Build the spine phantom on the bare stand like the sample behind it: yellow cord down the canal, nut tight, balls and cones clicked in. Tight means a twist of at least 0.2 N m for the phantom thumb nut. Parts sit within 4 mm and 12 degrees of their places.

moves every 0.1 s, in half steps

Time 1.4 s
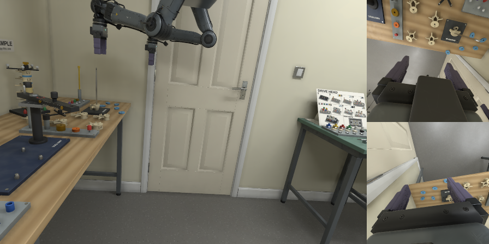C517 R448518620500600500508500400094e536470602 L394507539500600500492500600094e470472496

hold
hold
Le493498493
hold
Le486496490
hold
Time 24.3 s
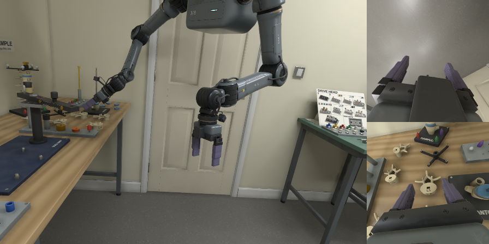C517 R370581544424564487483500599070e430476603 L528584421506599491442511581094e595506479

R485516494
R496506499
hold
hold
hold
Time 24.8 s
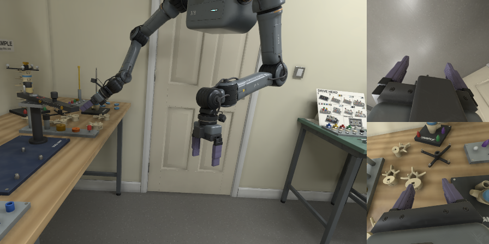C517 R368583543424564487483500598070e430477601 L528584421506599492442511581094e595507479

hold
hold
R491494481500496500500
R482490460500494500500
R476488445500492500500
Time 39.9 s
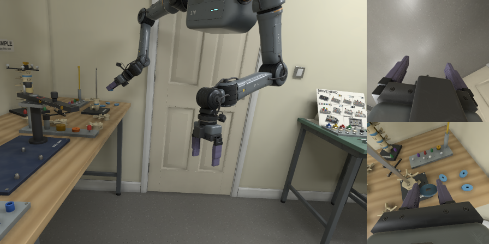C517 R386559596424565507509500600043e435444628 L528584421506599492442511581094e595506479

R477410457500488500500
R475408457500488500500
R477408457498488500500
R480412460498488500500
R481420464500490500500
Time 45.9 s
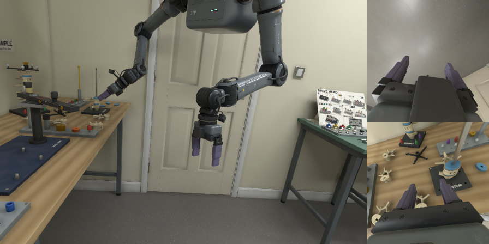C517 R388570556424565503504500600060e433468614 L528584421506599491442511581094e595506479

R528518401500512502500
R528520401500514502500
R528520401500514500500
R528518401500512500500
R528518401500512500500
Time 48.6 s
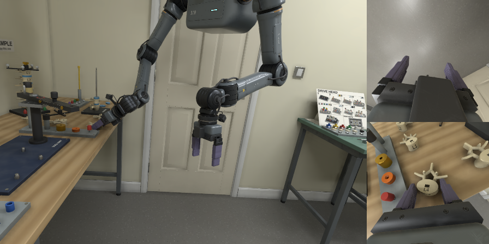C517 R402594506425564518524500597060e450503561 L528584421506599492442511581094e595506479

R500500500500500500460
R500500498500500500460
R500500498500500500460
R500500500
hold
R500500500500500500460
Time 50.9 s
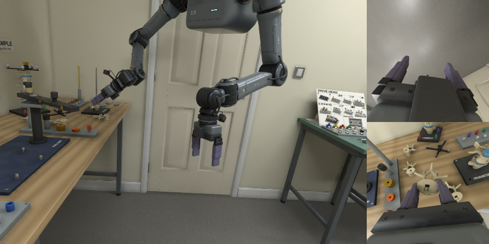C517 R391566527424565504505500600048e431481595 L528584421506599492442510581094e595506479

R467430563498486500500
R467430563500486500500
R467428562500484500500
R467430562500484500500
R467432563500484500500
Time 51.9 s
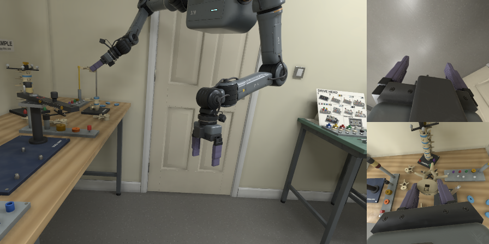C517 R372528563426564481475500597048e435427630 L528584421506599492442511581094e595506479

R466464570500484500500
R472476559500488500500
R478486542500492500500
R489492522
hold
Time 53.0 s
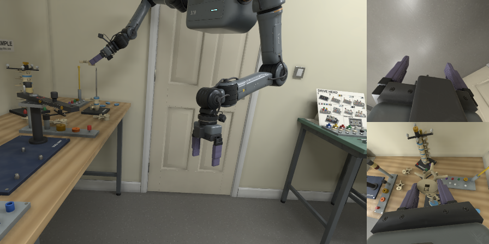C517 R366522577428564473466501594048e439414632 L528584421506599491442511581094e595506479

R530500512500492502500
R530502512500494502500
R519504507500498500500
R508508503
R502510500
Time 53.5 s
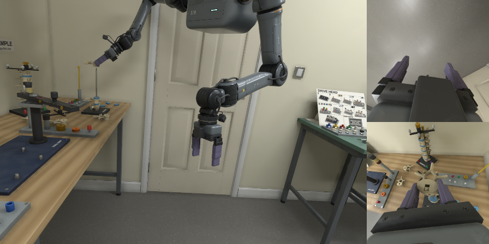C517 R372524579429564471462500593048e439412632 L528584421506599492442511581094e595506479

hold
hold
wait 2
R500502500
R500506500
R500510502
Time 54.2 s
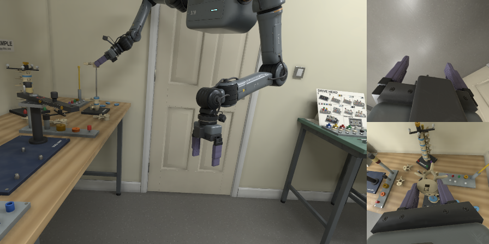C517 R372525579429564471462500593048e439413632 L528584421506599492442511581094e595506479

R500512500
R500508500
hold
hold
hold
hold
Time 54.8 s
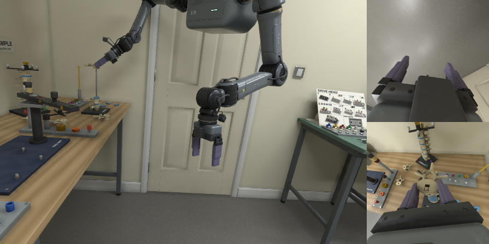C517 R372526579429564471462500593048e438415632 L528584421506599491442511581094e595506479

R500512500
R500524500
R500532500
R500538500
R500552500
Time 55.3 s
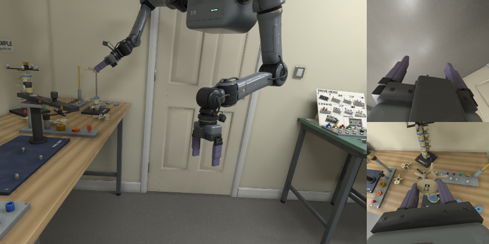C517 R372533579429564471462500593048e436421631 L528584421506599491442511581094e595506479

R500566500
R500582500
R500594500
R500594500
R500584500
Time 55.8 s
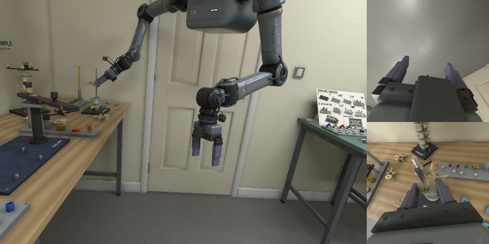C517 R372556579429564471462500593048e434442628 L529584421506599491442511581094e595506479

R500566502
R500548500
R500534500
R500526500500500500514
R500514500
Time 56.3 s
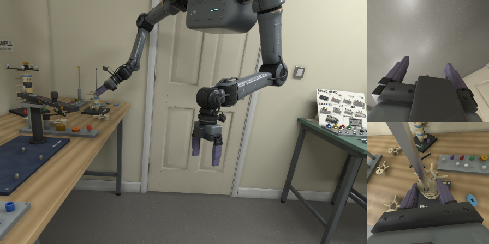C517 R372569579429564471462500593048e434454624 L529584421506599491442511581094e595506479

R500504500
hold
hold
R500500500
hold
hold
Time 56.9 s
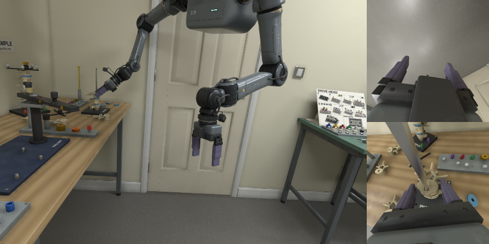C517 R372570579429564471462500593062e435455624 L528584421506599492442511581094e595506479

R517486508
R537474517
R548470535500506500500
R548476552500512500500
R531498572500518500500
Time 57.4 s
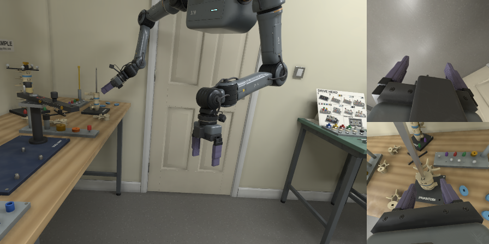C517 R381564586428564474466500594062e436448628 L528584421506599492442511581094e595506479

R511520585500526500500
R503528587500528500500
R503528578500526500500
R503522562500520500500
R500514544500516502500
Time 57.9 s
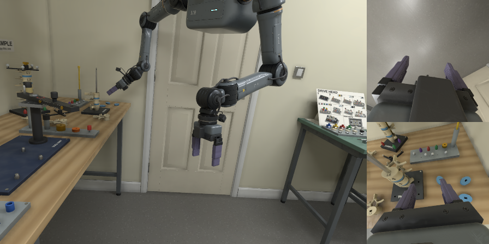C517 R383570607424564491488501599062e438451628 L529584421506599492442511581094e595506479

R500508524
R501502508502502500500
hold
hold
B499499501
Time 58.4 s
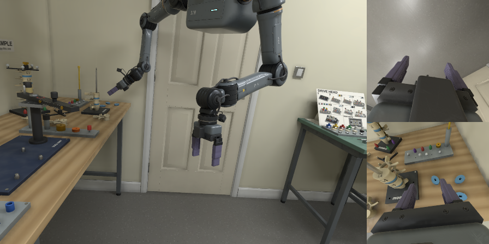C517 R383571611423564494492500600062e438452628 L528584421506599492442511581094e595506479

B493496508
B481490522
B468482537
B458475548
R501500504 B452472555
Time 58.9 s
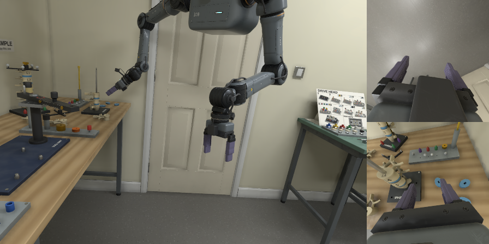C517 R380571608424564486482500598062e433452632 L544584434507599492434511575094e604506499

B451471556
B455473553
B462477545
B472484533
B485492518
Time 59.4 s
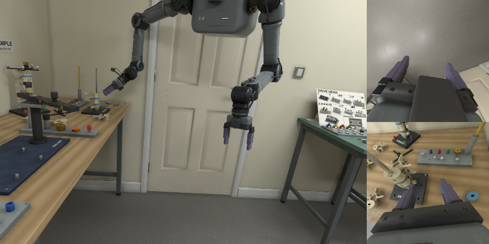C517 R375571604428564473464499593062e423452636 L568584464508599494422510562094e616506537

hold
hold
hold
hold
hold
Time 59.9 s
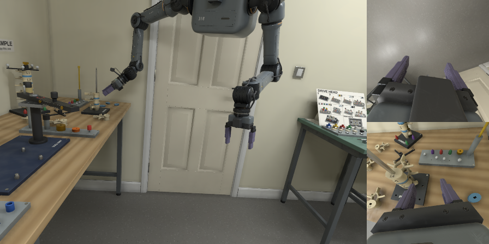C517 R375571603428564472464500593062e423452636 L569584464509599494421511561094e616506538

hold
R505504518500508500500
R509510537500518500500
R514514553500526500500
R515516560500530500500
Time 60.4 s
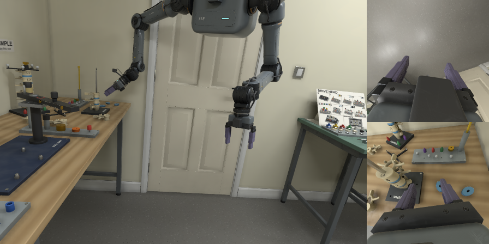C517 R377573610426564481475500597062e424453637 L569584464509599494421511561094e616506538

R516518564500534500500
R518518568500534500500
R518516568500534500500
R518516568500534500500
R517516560500532500500
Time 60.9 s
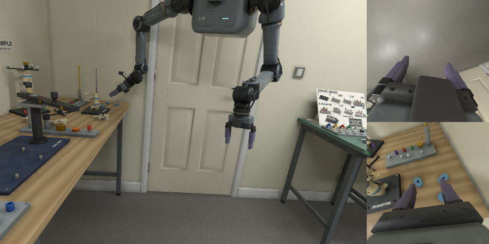C517 R382577628423564505506500600062e426456638 L569584464509599494421511561094e616506538

R516518556500528500500
R510522541500522500500
R508526525502514500500
R506518511
hold
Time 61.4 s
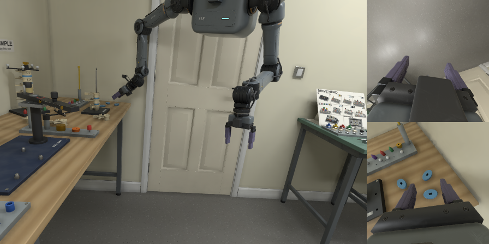C517 R385583638425564518523500597062e428460638 L569584464509599494421511561094e616506538

hold
hold
hold
hold
hold
R500520498
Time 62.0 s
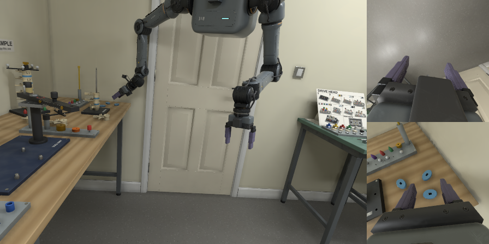C517 R385583638425564518523500597062e428460638 L569584464509599494421511561094e616506538

R500540498
R503544495
R502536498
R500526500
R500520500500500498500
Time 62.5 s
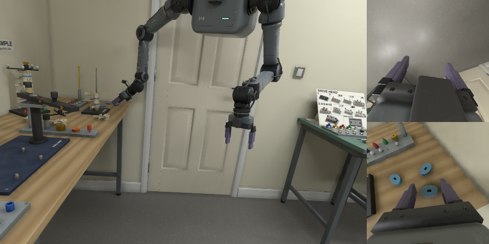C517 R385593637425564518523500597062e432470636 L569584464509599494421511561094e616506538

R500512500
hold
hold
R500500502500500500460
R500500502500500500460
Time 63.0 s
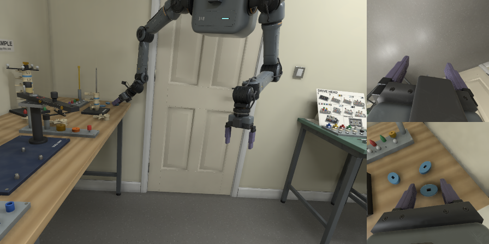C517 R385594637426564518523500597062e433471636 L569584464509599494421511561094e616506538

R500500500500500500460
hold
R500500500500500500460
R500500500500500500460
R500500500500500500490
R500500500500500500490
R500500500500500500490
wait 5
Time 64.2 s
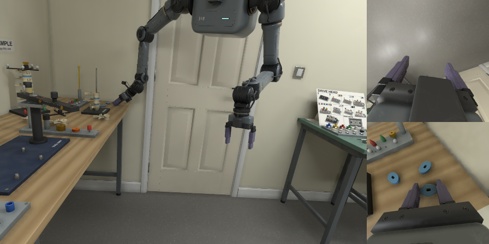C517 R385594637426564518523500597043e433471636 L569584464509599494421511561094e616506538

R499474492
R497446480500498500500
R492426463500494500500
R492420447500490500500
R491416439500490500500
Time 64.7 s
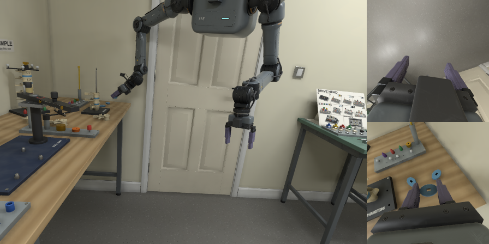C517 R384577628425565514518500598043e426457638 L569584464509599494421511561094e616506538

R491414437500490500500
R489414437500490502500
R489414437498490502500
R490414435498488500500
R490414435500488500500
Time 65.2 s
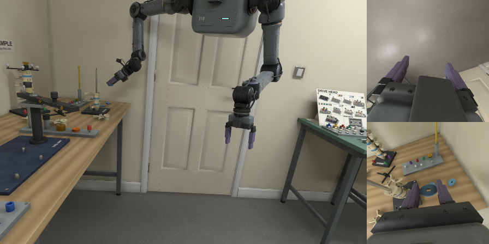C517 R381553611424564507509500600043e420437637 L569584464509599494421511561094e616506538

R491414437500490500500
R490416435500490500500
R490416433500490500500
R490420433500490500500
R490432429500490500500
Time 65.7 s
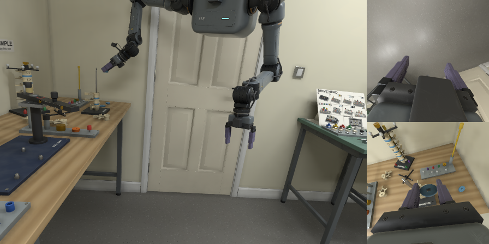C517 R379531592423564499499500600043e419418636 L569584464509599494421511561094e616506538

R491444426500490500500
R493460436500490500500
R493474451500492500500
R496488472
hold
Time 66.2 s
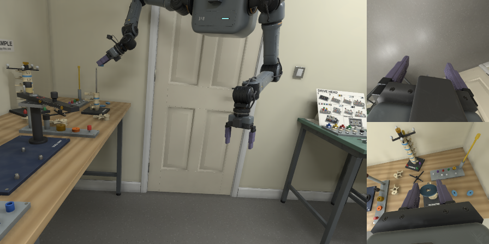C517 R377523580424564495493500600043e420415637 L569584464509599494421511561094e616506538

R500500500
hold
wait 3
R482502499
R465504497
R467504497
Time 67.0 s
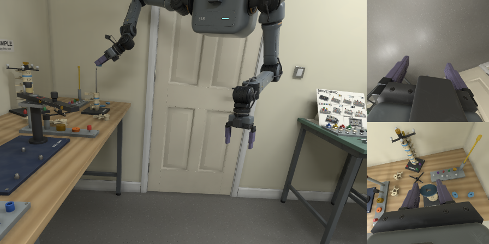C517 R373523579424564495493500600043e420416637 L569584464509599494421511561094e616506538

R480504499
R490506499
R496508499
R500506500
hold
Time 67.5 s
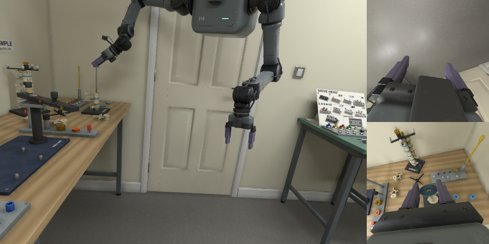C517 R370525579424564495493500600043e419417637 L569584464509599494421511561094e616506538

hold
R500500500
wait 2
R500502500
R500506498
R500510500
R500512500
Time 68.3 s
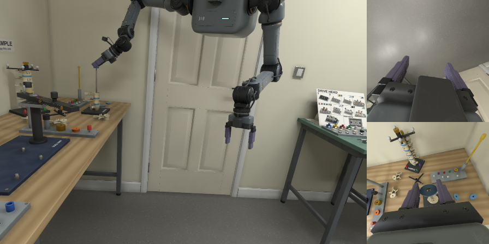C517 R370526579424564495493500600043e419419636 L569584464509599494421511561094e616506538

R500508500
hold
hold
R500514500
R500526500
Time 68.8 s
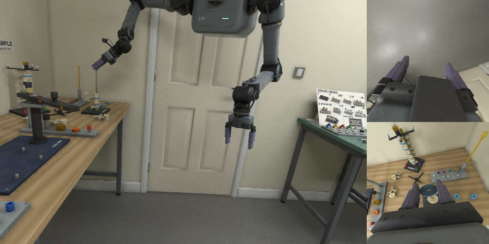C517 R370529579424564495493500600043e419421636 L569584464509599494421511561094e616506538

R500536500
R500542500
R500558500
R500574500
R500586500
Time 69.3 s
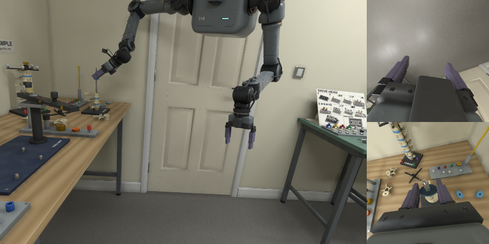C517 R370545579424564495493500600043e418434635 L569584464509599494421511561094e616506538

R500590500
R500578500
R500560500e506552485
R500542500
R502528498500500498514
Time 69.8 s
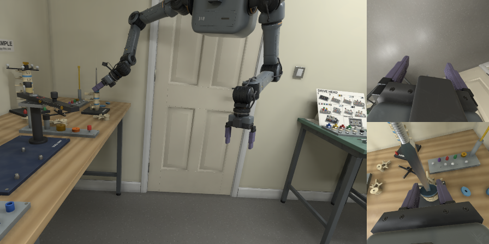C517 R370562579424564495493500600043e420452632 L569584464509599494421511561094e616506538

R500514500
R500504500
hold
hold
hold
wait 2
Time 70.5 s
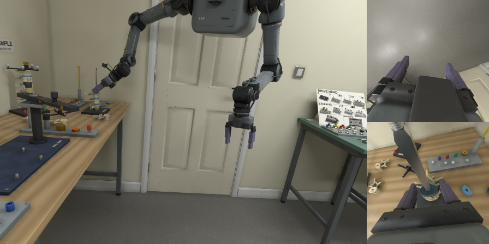C517 R370564579424565495493500600057e420453631 L569584464509599494421511561094e616506538

R523484503
R547472501
R562480485500498500500
R567498462498494502509
R560526439498490500500
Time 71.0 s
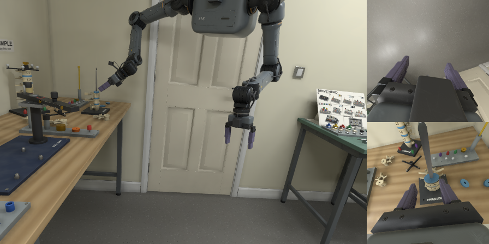C517 R382560575424565493491500600057e421453632 L569584464508599494421511561094e616506538

R547548424500488500500
R540556417500488502500
R542558417500488500500
R541556421500488500500
R534550430500488500500
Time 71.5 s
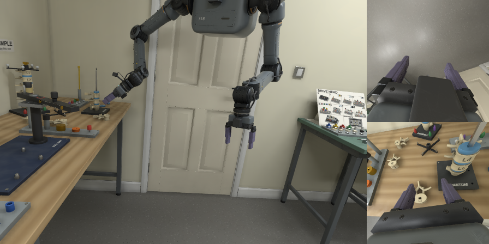C517 R394574554425565484480500598066e426475620 L569584464509599494421511561094e616506538

R525546450500492500500
R514540472500496500500
R506524489
hold
hold
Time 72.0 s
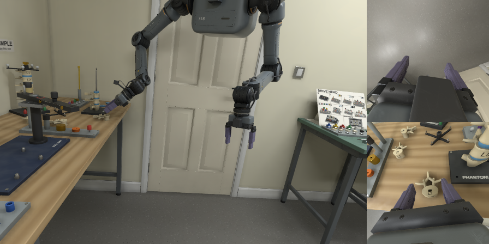C517 R398583546426564481475500597066e430483614 L569584464509599494421511561094e616506538

hold
hold
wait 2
R500520500
R500540500
R502542500
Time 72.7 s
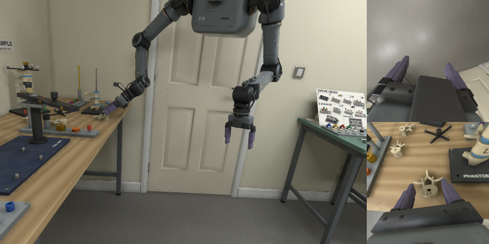C517 R398587546426565481476500597066e432485613 L569584464509599494421511561094e616506538

R502536500
R500528500
R500522500498502500500
R500512500
R502504500500500500500
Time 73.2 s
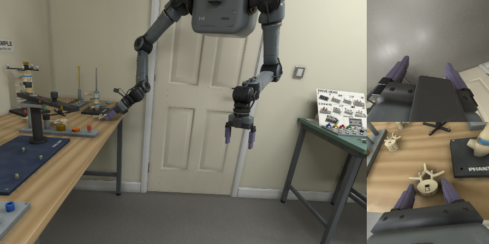C517 R398594546426564481476501597066e435490610 L569584464509599494421511561094e616506538

hold
R498498500500500500460
R500498498500500500460
R500500498500500500460
hold
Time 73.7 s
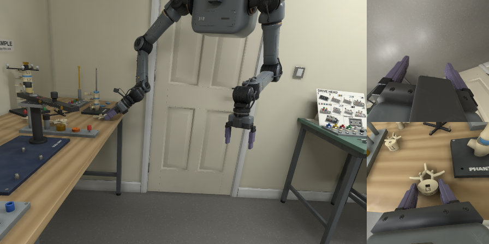C517 R398594546426564482476500597048e435489609 L569584464509599494421511561094e616506538

R500500500500500500460
R500500500500500500490
R500500500500500500490
R500500500500500500490
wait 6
R499474504
R496446511
R489426524500502500500
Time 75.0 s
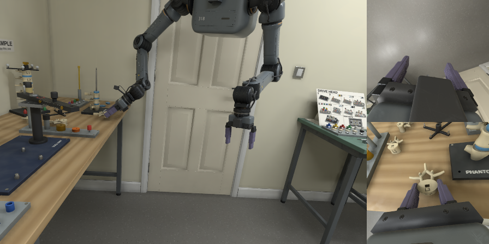C517 R398588547426564482476500597047e433486613 L569584464509599494421511561094e616506538

R486416530500504500500
R487410534500506500500
R485410535500506502500
R485408535500506502500
R485408537
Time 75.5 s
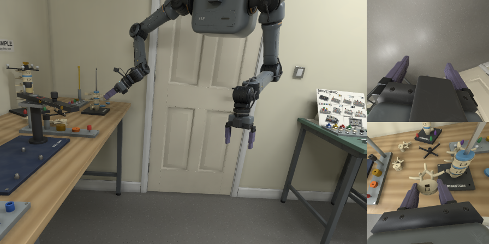C517 R394564556425564485481500598047e424468624 L569584464508599494421511561094e616506538

R483408537500504500500
R483408537500506500500
R483408535500506500500
R481408535500506500500
R475410536
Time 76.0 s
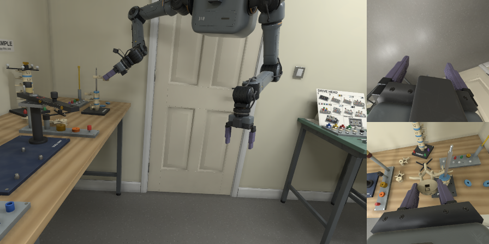C517 R390538566424564489486501599047e419441634 L569584464508599494421511561094e616506538

R467414537500504500500
R453424539500506500500
R441440539500506500500e522420523
R430468535500506498500e516460516
R425496525500506498500
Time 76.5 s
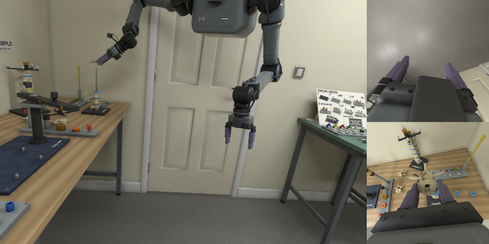C517 R376520576424564492490501599047e422416639 L569584464508599494421511561094e616506538

R436510516500506500500
R454512507
R476508502
R492502501
hold
